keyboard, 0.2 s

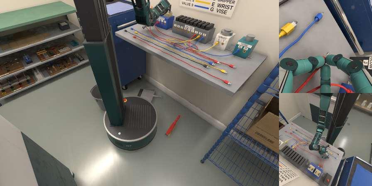R 28 457 1234, -41 60 69, 57 -43 70, 5, tips 0 -11 149, 8 5 154, -10 6 151. Base. Camera 1391, -2 72 69, 100 3 0

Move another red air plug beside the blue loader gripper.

> d7 r12 w1 e10 j1 x5
